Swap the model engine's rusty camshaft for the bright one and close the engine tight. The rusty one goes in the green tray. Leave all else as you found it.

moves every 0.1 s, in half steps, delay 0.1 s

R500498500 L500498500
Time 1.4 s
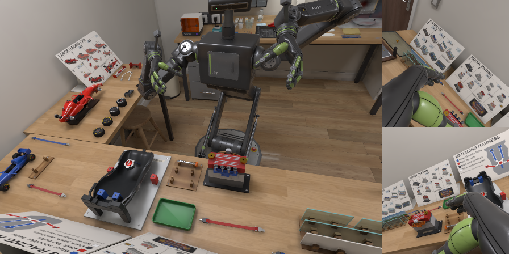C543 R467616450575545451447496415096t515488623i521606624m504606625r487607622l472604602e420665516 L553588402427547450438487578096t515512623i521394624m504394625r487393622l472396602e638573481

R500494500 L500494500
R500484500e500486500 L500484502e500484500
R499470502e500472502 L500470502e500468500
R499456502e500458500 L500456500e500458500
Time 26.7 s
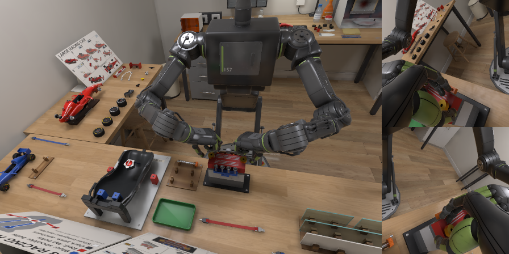C543 R500652382513599494595489528031t515524624i524569625m506570625r490540567l479539560e441632436 L532651373486599505558512420031t515476625i524430625m506431625r490460566l478461560e603630393

R514498470502532500500t500503500i500497500m500498500 L479500482498532500500i500510500e451454476
Rt501505499m500498499r500500499l500500499 L492498494498512500500t500495500i500505500m500505500e487472489
Rt500504500i500496500m500495500 Lt500495500i500506500m500505500
Ri500496500m500496500 Li500501500m500505500
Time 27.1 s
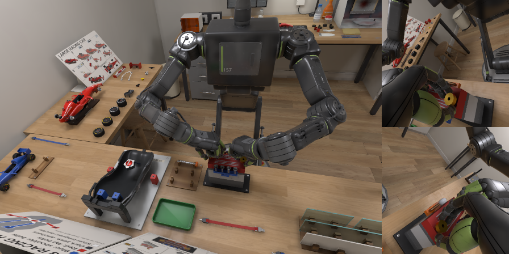C543 R501652378512599494598489514022t515529624i524565625m506566625r490540566l478539559e441632436 L529651371486599506546512412020t515471625i524436626m506437625r490460566l478461560e598624390

Ri500496501m500496501 L503498503t500496499i499504499m500501499
Rt500499500i499500500 Lt501491497i499507498m500502498r500500497l501500498
Rt501505499i499498499m500498499 Lt502486495i498509497m500504497
Rt501511497i499495498m500496498r500500497l501500498 Lr500500497l501500497
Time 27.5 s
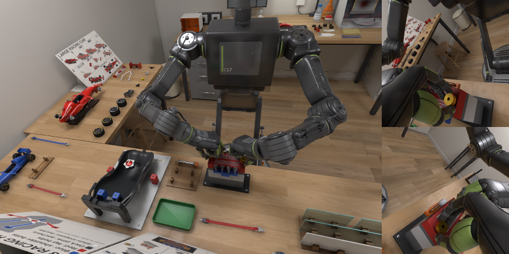C543 R501652378513599494598488514019t515528624i523564625m506562625r490540566l478539559e441632436 L529651371486599506546512412016t514469624i524437626m506440624r490460564l479461558e598624391

Rt502514496i500493498m500495497 Lt503487496i498511497m500504499r500500497l501500497
Rt501511497i500495498m500497498r500500497l501501497 Lr500500497
Rt501509498i499495499m500497499r500500497 Lt503492498i499509497m500501500r500500497l500500498
Rl500500498 Lr500500497l500500498e499492496
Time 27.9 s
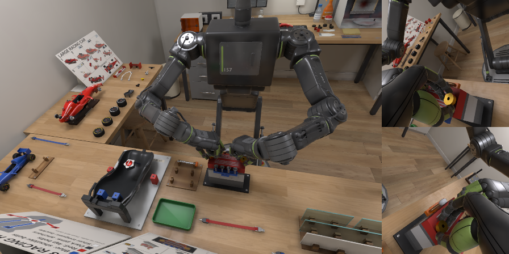C543 R501652378512599494598489514017t514530624i524563625m506561624r490540562l479540556e441632436 L529651371486599506546512412015t514469624i524437626m506441624r490460561l479461555e598624391

Rr500500497l500500498 Lt503491498l500500498
Rl500500498 L502498501i499508498r500499497l500499498
Rt502509498r500501497l500501498
hold
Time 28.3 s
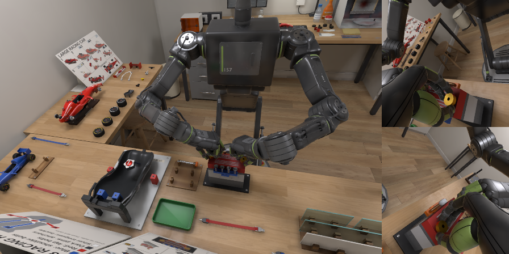C543 R501652378512599494598489514017t514530624i523563625m506561625r490540559l479540554e441632436 L529651371486599506546512412016t514469624i524437626m506440624r490460558l479460553e599623390

Rm500498499r500501498l500501498 Lt504490498r500499499l500499499
hold
R503498503 L503496503
R503496505r499501499l500501499 L505496505r499499499l500499499
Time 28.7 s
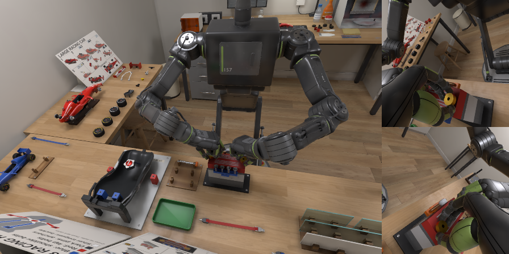C543 R501652378512599494598489514017t514530624i523563626m506561624r490541557l478541552e441632436 L529651371486599506546512412016t515469624i525437626m506440624r490459557l478459552e599623390

hold
Rt502511497i499494498m500497499 Lt504489496i498509497m500502499r499498499
Rt503512497i499493498r500501499 Lt504487496i498510497m500503499
Rt503514496m500496499 Lt504486496r500499500
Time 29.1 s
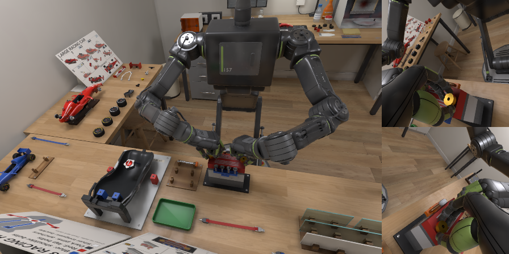C543 R501652378513599494598489514017t514530624i523563625m506561624r490542556l478542551e441632436 L529651371486599506546512412015t515469624i524437626m506441624r490457556l478458551e599623390

R503496503500490500500 L503498505500490500500
R505496503500468500500r500501500 L505498505500468500500t505486496
R505496503498450500500 L506496507500452500500i498510497
R505494503498444500500 L506496507500446500500
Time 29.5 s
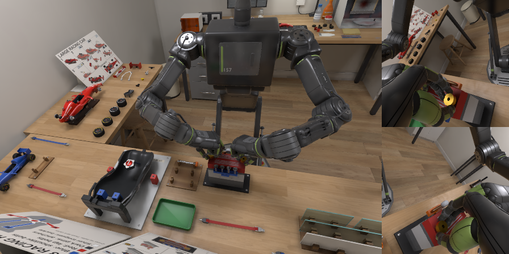C543 R501652378514599496593489534016t514530624i523563625m506561625r490543556l478542551e445630432 L529651371486599503563511423015t515470624i524438626m506441624r490457556l478458551e605626392

R505488503500454500500e530468462 L504490507502456501500
R503480503e513468475 L504480507502476501500
R501478504500494502500e501476487 L503478505
Rt502509498i499494498m500499500
